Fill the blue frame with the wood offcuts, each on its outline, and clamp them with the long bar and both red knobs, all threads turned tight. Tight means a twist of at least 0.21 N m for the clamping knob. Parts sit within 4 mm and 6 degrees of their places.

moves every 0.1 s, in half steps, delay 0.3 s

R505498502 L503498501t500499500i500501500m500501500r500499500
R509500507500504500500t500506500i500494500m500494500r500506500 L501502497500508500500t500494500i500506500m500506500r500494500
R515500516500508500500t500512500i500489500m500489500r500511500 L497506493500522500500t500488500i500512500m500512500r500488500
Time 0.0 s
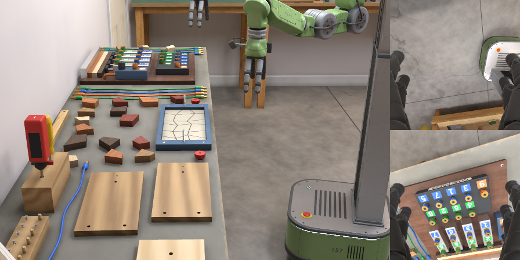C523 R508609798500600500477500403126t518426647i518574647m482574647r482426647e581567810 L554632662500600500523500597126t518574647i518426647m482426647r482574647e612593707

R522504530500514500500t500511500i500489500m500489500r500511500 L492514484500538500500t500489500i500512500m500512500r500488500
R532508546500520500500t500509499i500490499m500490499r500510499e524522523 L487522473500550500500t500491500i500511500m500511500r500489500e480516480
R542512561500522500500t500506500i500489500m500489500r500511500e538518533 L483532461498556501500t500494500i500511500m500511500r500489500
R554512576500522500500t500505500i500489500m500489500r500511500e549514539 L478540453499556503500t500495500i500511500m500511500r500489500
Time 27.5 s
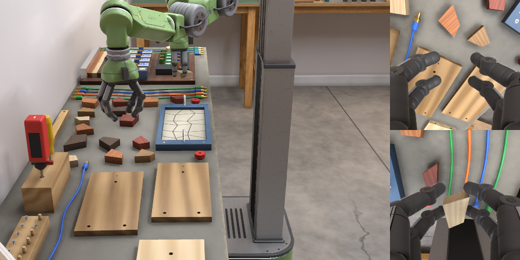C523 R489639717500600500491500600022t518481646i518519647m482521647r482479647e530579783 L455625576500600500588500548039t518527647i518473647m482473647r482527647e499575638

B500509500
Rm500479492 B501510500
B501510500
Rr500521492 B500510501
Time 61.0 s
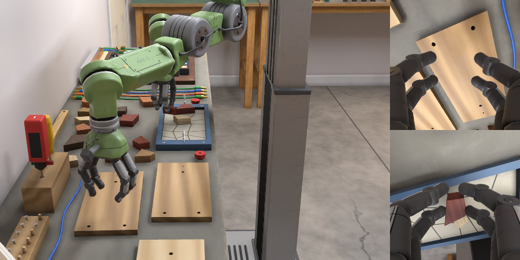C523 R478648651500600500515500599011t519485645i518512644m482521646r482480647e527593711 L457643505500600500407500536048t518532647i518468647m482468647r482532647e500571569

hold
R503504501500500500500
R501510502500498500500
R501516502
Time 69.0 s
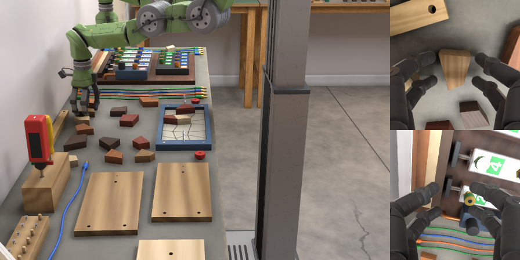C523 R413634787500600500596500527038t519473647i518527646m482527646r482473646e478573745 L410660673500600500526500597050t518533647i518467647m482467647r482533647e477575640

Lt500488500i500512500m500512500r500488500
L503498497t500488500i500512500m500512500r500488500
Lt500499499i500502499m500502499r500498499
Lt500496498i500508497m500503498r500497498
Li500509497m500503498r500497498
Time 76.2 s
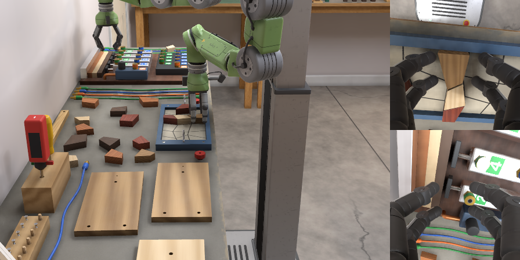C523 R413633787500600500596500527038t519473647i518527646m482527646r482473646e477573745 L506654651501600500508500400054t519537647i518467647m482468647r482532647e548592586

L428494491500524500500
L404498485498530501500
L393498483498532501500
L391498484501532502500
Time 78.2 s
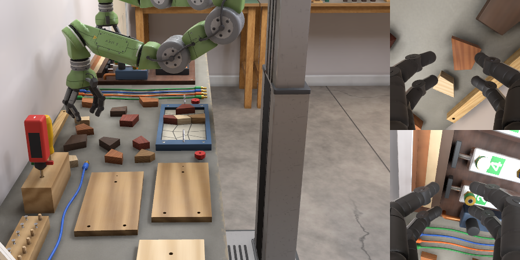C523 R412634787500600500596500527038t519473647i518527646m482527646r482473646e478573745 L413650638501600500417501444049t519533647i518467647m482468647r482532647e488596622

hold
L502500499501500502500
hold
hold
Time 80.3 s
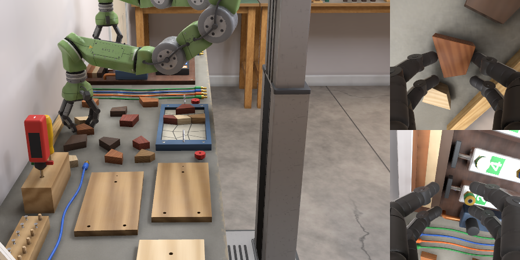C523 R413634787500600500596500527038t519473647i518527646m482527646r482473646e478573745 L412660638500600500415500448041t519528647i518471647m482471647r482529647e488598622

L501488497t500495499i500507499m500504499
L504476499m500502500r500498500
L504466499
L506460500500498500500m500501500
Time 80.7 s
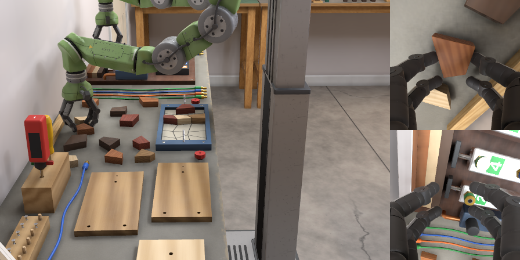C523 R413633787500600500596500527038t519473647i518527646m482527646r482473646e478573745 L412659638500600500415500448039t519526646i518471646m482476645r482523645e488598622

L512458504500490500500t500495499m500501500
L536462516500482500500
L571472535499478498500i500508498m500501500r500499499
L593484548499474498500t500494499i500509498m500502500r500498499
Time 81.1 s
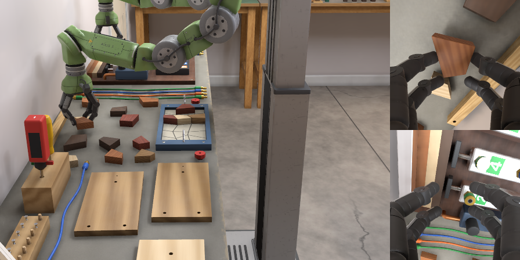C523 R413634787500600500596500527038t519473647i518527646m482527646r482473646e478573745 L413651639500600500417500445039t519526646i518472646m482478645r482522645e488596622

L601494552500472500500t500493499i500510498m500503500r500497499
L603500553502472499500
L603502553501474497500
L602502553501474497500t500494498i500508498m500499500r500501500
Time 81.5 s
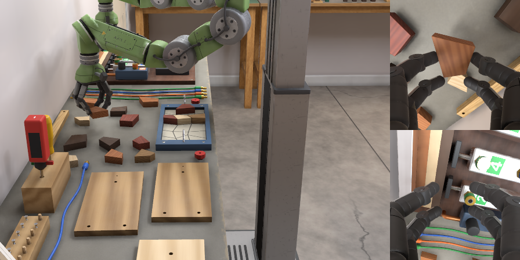C523 R413634787500600500596500527038t519473647i518527646m482527646r482473646e478573745 L427647647499600500427499432038t519526647i518472646m482479645r482520645e503598623

L601502552501472497500t500496499i500506499m500497501r500503501
L599500552501472497500i500505499m500496501r500504501
L599500552501472497500t500497499m500496500r500504501
L593502548501472497500i500504499m500497500
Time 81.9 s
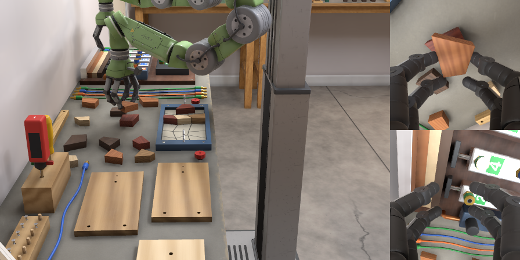C523 R413633787500600500596500527038t519473647i518527646m482527646r482473646e478573745 L452647660499600500444499417038t519526647i518472646m482480645r482520645e518599621

L581502540502472499500t500496499i500505499m500499500r500501500
L566504533502472499500t500494498i500509498m500504499r500496499
L553506527501472497500t500493498i500511498m500505499r500495499
L539508517501476497500
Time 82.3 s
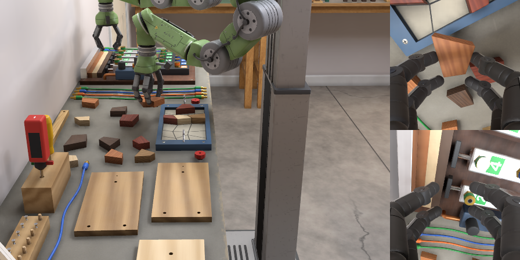C523 R413633787500600500596500527038t519473647i518527646m482527646r482473646e478573745 L469647669499600500460499408039t519526647i518471647m482476646r482523645e526597617

L523508509501484497500
L511508502500490500500i500510498
L504504500500496500500t500495499i500508498m500499500r500501500
Li500507499m500498501r500502501
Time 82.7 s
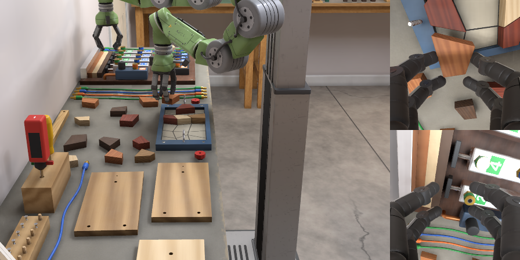C523 R413633787500600500596500527038t519473647i518527646m482527646r482473646e477573745 L479648674500600500478500403038t519526647i518472647m482480645r482519645e528596616

L502498499t500496499i500506499m500497501r500503501
Lm500497501r500503501
L501502497501500502500t500497500i500505499m500497501r500503501
L501506497501500504500m500498500
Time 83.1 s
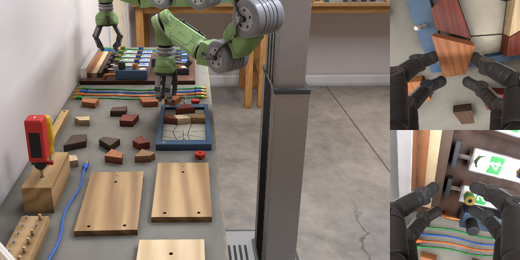C523 R413633787500600500596500527038t519473647i518527646m482527646r482473646e478573745 L479649675500600500481500402038t519526647i518472647m482480645r482520645e528596616

L503512497501500504500t500496499i500506499m500499500r500501500
L503516497i500505499
L503516497t500497499m500499500r500501500
L503514497
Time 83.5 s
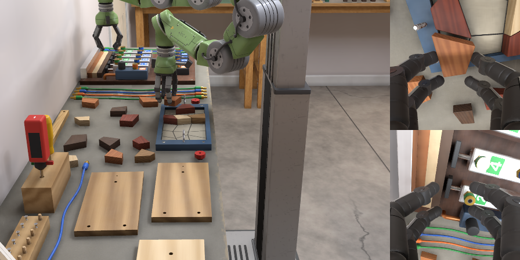C523 R413634787500600500596500527038t519473647i518527646m482527646r482473646e478573745 L479650675498600500481500402039t519526647i518472647m482477646r482523646e529597615

L503510497t500495499i500507499m500501500r500499500
L503510497t500494498i500508498m500503499r500497499
L504510499503500503500t500493498i500509498m500504499r500496499
L504506499505500507500t500494498
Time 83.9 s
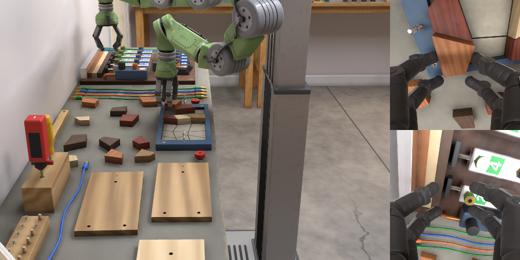C523 R413633787500600500596500527038t519473647i518527646m482527646r482473646e478573745 L480653674498600500481500402039t519526647i518472647m482476646r482523646e529598614

L502504499505500507500t500495499i500508498m500501500r500499500
L502508499i500507498m500499500r500501500
L501508497t500496499r500502500
Li500506499m500497501r500503501
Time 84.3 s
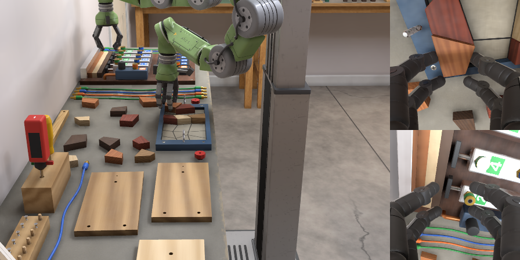C523 R413633787500600500596500527038t519473647i518527646m482527646r482473646e478573745 L480655674495600502481501402038t519526647i518472647m482480645r482520645e531599612

Lt500496499i500505499
Lt500495499i500508499m500501500r500499500
Lt500494498i500509498r500497499
Lt500497499i500504499m500501499r500499499
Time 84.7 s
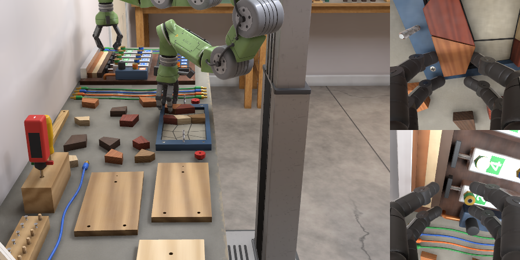C523 R413634787500600500596500527038t519473647i518527646m482527646r482473646e478573745 L480656674494600503481502402038t519526647i518472646m482477646r482522646e531599612

Lt500501500i500499500m500499500r500501500
Lm500497501r500503501
Lt500502500i500498500m500497501r500504501
Lt500502500i500497500m500496500r500504500
Lt500503500i500496500m500496500r500504500
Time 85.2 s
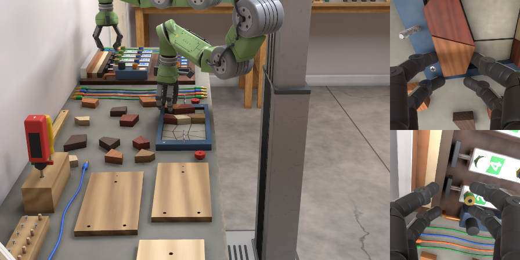C523 R413633787500600500596500527038t519473647i518527646m482527646r482473646e478573745 L480656674495600503481502402040t519528647i518471646m482478645r482522645e531599612

Lt500505500i500492500m500492500r500509500
Li500491501m500493501r500508501
Li500492501m500494501
hold
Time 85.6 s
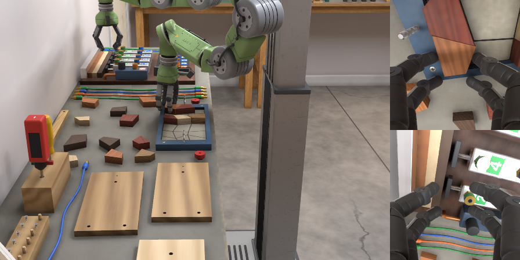C523 R413633787500600500596500527038t519473647i518527646m482527646r482473646e478573745 L480657674495600503481502402045t519530647i518469646m482474646r482526646e531599612

L502496499i500496500
L502488499r500501500
L502476499i500501500
L502464499i500505500
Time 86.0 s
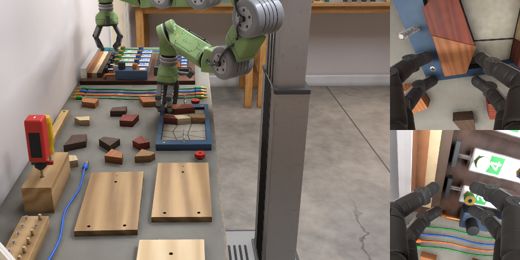C523 R413633787500600500596500527038t519473647i518527646m482527646r482473646e478573745 L480656674495600503481502402055t519533647i518462647m482467647r482533647e531599612

L496468489500494500500i500506500
L485482472500482500500
L467494446502470499500
L449500421502458499500
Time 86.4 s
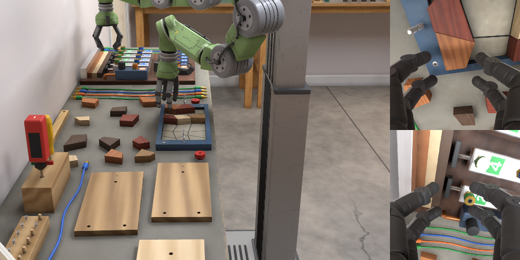C523 R413633787500600500596500527038t519473647i518527646m482527646r482473646e478573745 L480651675494600503481502402054t519534647i518463647m482467647r482533647e531597612

L437500408502452499500
L435500403500452500500
L435500403500452500500
L434500405499450498500
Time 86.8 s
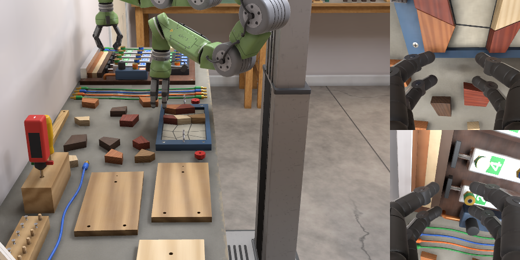C523 R413633787500600500596500527038t519473647i518527646m482527646r482473646e478573745 L469650659495600503511504401051t519534647i518466647m482467647r482533647e533597611

L434498405499450498500
L433498403498450501500
L435500403498450501500
L436500400500452500500
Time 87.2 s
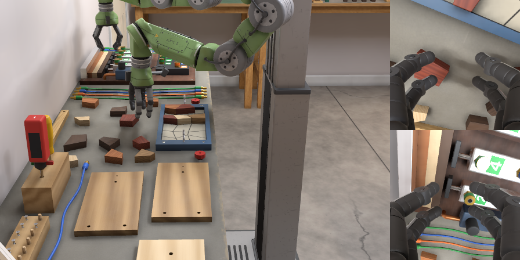C523 R413633787500600500596500527038t519473647i518527646m482527646r482473646e478573745 L456650641496600502542504409051t519534647i518466647m482467647r482533647e530596613

L448498396499452498500e449500496
L463498392499450498500
L485498392499450498500
L508498397497452499500
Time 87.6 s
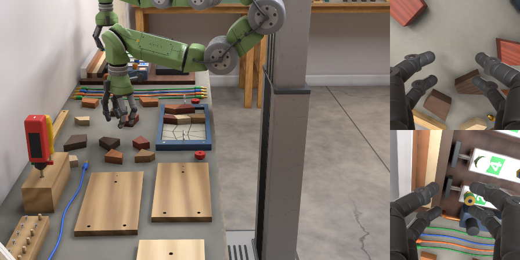C523 R413633787500600500596500527038t519473647i518527646m482527646r482473646e478573745 L441650617497600501575503434051t519534647i518466647m482467647r482533647e520596614

L527498413497452499500
L540498438499450498500
L538500460499456498500
L528500477499468498500
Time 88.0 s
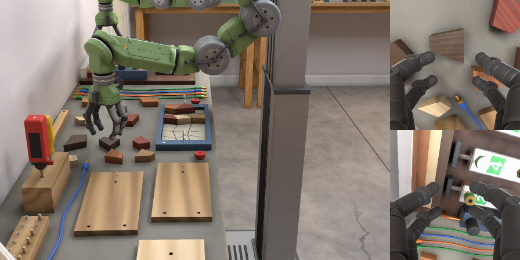C523 R413633787500600500596500527038t519473647i518527646m482527646r482473646e478574745 L441650596498600501594502465051t519534647i518466647m482467647r482533647e518595611

L517500489499482498500
hold
hold
hold
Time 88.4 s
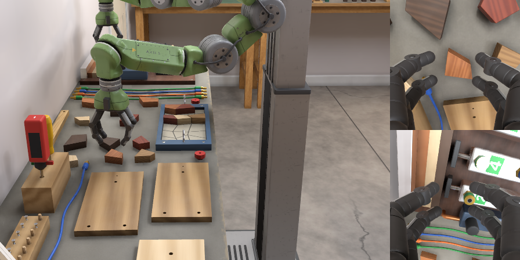C523 R413633787500600500596500527038t519473647i518527646m482527646r482473646e478573745 L447650590500600501599501489051t519534647i518466647m482467647r482533647e522594611

hold
L502512499t500503500i500497500m500497500r500503500
L503526501
L503536501i500498500
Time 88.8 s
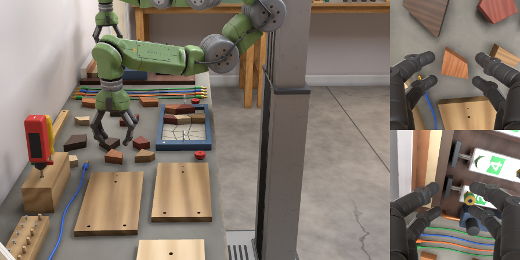C523 R413633787500600500596500527038t519473647i518527646m482527646r482473646e478573745 L447650590500600500599500490051t519534647i518466647m482467647r482533647e522594611

L502538499
L502532499
L501520497
L502510499
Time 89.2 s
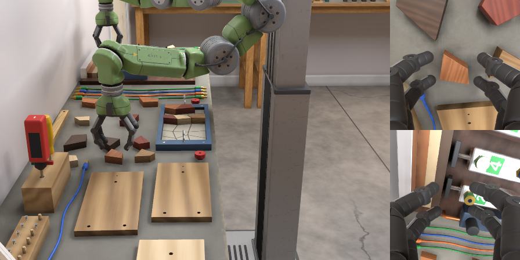C523 R413633787500600500596500527038t519473647i518527646m482527646r482473646e478574745 L447656590500600500599500490056t519536647i518464647m482464647r482536647e522596611

hold
hold
hold
Lt500495500i500505500m500505500r500495500
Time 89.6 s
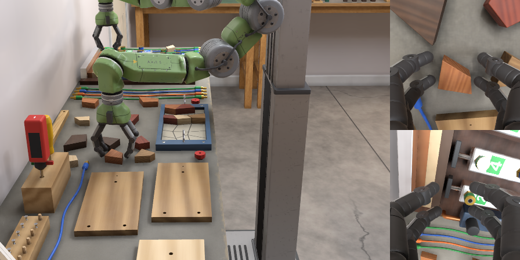C523 R413633787500600500596500527038t519473647i518527646m482527646r482473646e478574745 L447660590500600500599500490056t519536647i518464647m482464647r482536647e522597611

hold
Lt500495500i500505500m500505500r500495500
Lt500495500i500505500m500505500r500495500
Lt500497499i500504499m500504499
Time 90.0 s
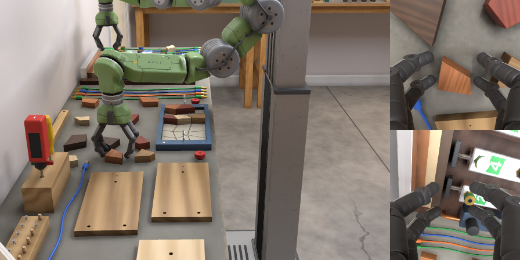C523 R413633787500600500596500527038t519473647i518527646m482527646r482473646e478574745 L447660591500600500599500490050t519533647i518467647m482467647r482533647e522597611

Lt500494498i500508498m500509498r500492498
Li500507498m500509498r500492498
Lt500495499i500507499m500510498r500490498
L501494497
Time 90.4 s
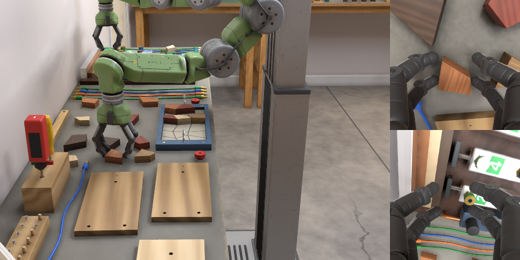C523 R413633787500600500596500527038t519473647i518527646m482527646r482473646e478573745 L447660591500600500599500490036t519526645i518474646m482471646r482530646e522597611

L501486497m500509498
L502478499t500504502i500494502m500502500r500497500
L502466499i500493502
L500456500500498500500r500496500
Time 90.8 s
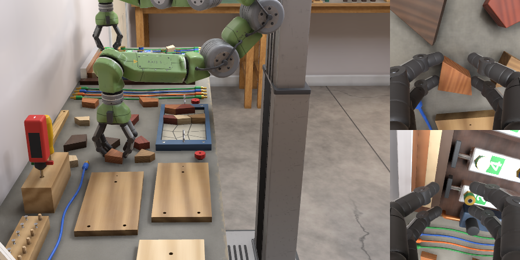C523 R413633787500600500596500527038t519473647i518527646m482527646r482473646e478573745 L447658590500600500599500490029t519523645i518478645m482471646r482530647e522597611

L494452502500496500500i500498500m500503500r500495500
L477460524500494500500i500501500m500504500r500494500
L452476559500490500500
L458490587500488500500m500505499r500494499
